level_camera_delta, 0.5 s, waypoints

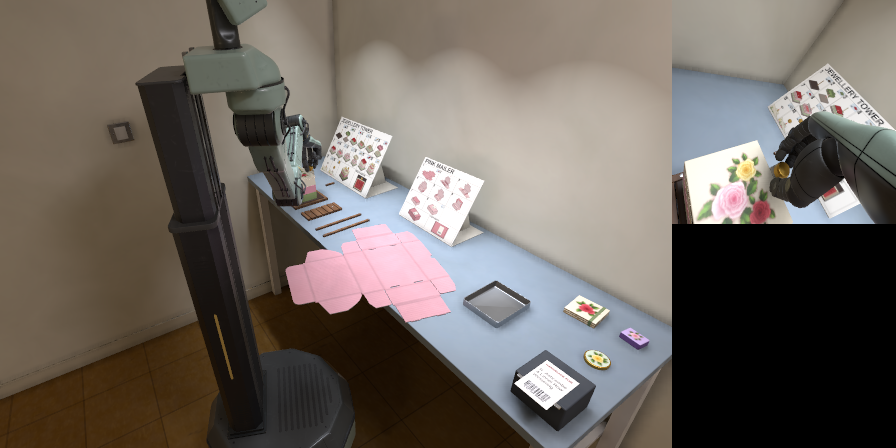R -152 677 1691, 0 100 -1, 41 1 91, 27, tips 19 33 149, 31 79 149, 8 79 150, -13 49 74. Base. Camera 824, -2 50 86, 100 5 0

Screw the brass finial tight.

R502500499500410501501t500500500i500500501m501500500r500500506 B500500500
